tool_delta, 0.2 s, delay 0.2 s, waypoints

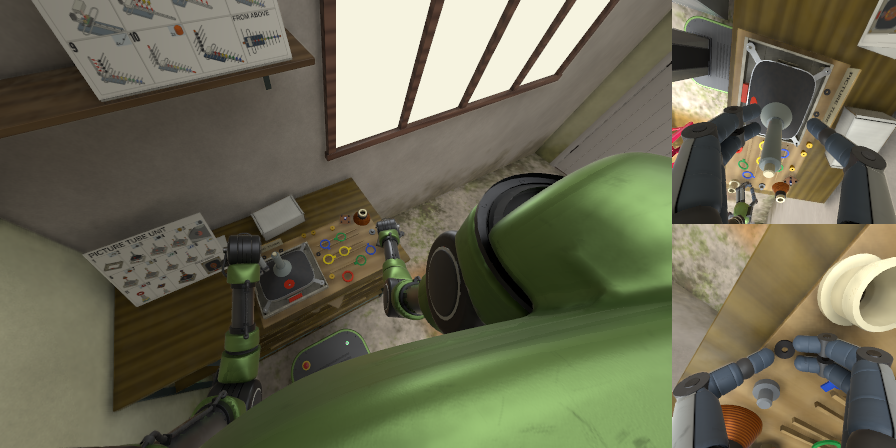R 228 996 520, 0 100 1, -32 1 -95, 18, tips 0 -18 129, 12 17 130, -12 17 130. L -272 737 297, 0 100 0, -60 0 80, 50, tips 0 34 145, 12 -33 147, -12 -33 147. Base. Camera 1808, 0 85 52, 100 0 0

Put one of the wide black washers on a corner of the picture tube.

R500500500499500501489t500506500i500493500m500493500 L500501500500500501501t500500500i500499500m500500500 B500500500
